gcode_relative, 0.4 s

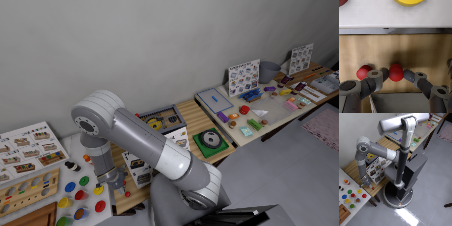R 263 368 41, 0 1 -100, 100 5 0, 25, tips 0 -24 176, 30 104 172, 0 24 178, -30 104 172. Base. Camera 13 133 942, 61 -21 -77, -32 -95 0

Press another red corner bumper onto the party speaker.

G91 G1 X0.0 Y-0.3 Z86.9 A-0.4 B0.1 C0.0 S10.1
M100 (index) 0.0 -1.0 0.5
M100 (ring) 0.0 -3.1 1.1
